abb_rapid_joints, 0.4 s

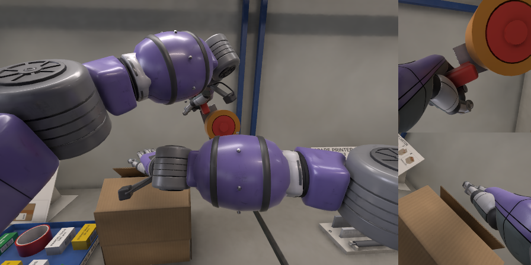R joints 126 5 -94 92 40 -53 71, 560 213 292, 39 25 -89, 69 55 46, 29, tips 55 104 74, 27 144 97, 5 153 102, -18 145 98. L joints 145 8 -96 53 57 -85 10, 692 126 485, 25 71 -66, -96 27 -7, 0, tips 15 -34 124, 18 -35 94, 6 -37 67, -10 -35 61. Torso joints 433. Base. Head 8 14. Camera 178 14 546, 96 14 -25, 15 -99 0
T_ROB_R: MoveAbsJ [125.9,4.9,-94.1,91.9,39.5,-53.1,71.2], vmax, fine, tool0;
T_ROB_R: g_MoveTo 29.3;
T_ROB_R: Set_thumb [55.4,104.3,74.0];
T_ROB_R: Set_index [26.7,143.7,96.9];
T_ROB_R: Set_middle [4.6,153.5,101.7];
T_ROB_R: Set_ring [-17.6,145.2,97.6];
T_ROB_L: MoveAbsJ [144.9,7.9,-95.9,52.9,56.6,-84.7,9.9], vmax, fine, tool0;
T_ROB_L: g_MoveTo 0.0;
T_ROB_L: Set_thumb [14.9,-34.1,124.4];
T_ROB_L: Set_index [18.3,-35.1,94.0];
T_ROB_L: Set_middle [5.6,-36.9,67.1];
T_ROB_L: Set_ring [-9.6,-34.9,61.1];
Set_torso [433.2];
Set_base [0.0,0.0,0.0];
Set_head [8.4,14.4];

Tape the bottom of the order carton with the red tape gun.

T_ROB_R: MoveAbsJ [118.5,-1.1,-96.9,76.6,39.2,-43.2,67.2], vmax, fine, tool0;
T_ROB_R: g_MoveTo 29.6;
T_ROB_R: Set_thumb [55.8,104.2,73.8];
T_ROB_R: Set_index [26.5,143.2,96.4];
T_ROB_R: Set_middle [4.5,153.3,102.2];
T_ROB_R: Set_ring [-17.6,145.3,96.9];
T_ROB_L: MoveAbsJ [143.5,3.9,-107.6,57.4,48.6,-85.0,7.0], vmax, fine, tool0;
T_ROB_L: Set_thumb [17.8,-49.8,120.9];
T_ROB_L: Set_index [16.1,-26.8,84.9];
T_ROB_L: Set_middle [6.1,-40.3,61.7];
T_ROB_L: Set_ring [-9.7,-38.2,56.2];
Set_torso [434.0];
Set_base [0.1,0.2,0.0];
